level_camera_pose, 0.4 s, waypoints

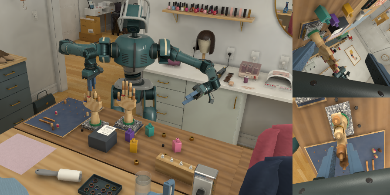R -294 696 1500, 0 100 0, -45 0 -89, 22. L 260 748 1482, -84 38 -40, 3 -70 -71, 100. Base. Camera 960, 1 45 89, 100 -3 0
R426674625500600500455500411022 L565687620416538460503430429100 B500500500

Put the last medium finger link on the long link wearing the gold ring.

R426673625500600500455500411030
